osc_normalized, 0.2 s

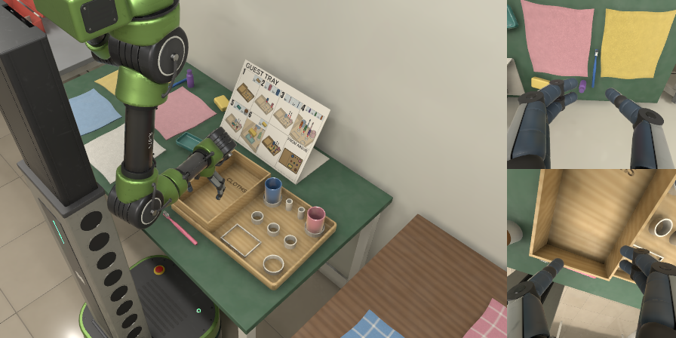R 254 -119 126, 2 -3 -100, 52 -86 3, 82, tips 0 -50 145, 12 49 147, -12 49 147. L 571 525 282, 0 0 -100, 5 100 0, 40, tips 0 29 146, 12 -28 146, -12 -28 146. Base. Camera -362 -972 1312, 49 49 -72, 72 -70 0

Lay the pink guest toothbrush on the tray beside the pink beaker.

[-0.135, 0.056, -0.018, 0.000, 0.000, 0.225, -0.32, 0.000, 0.000, 0.000, 0.000, 0.000, 0.000, 0.000, 0.000, 0.000, 0.000, 0.000, 0.000, 0.000, 0.000, 0.000, 0.37, 0.000, 0.000, 0.000, 0.000, 0.000, 0.000, 0.000, 0.000, 0.000, 0.000, 0.000, 0.000]
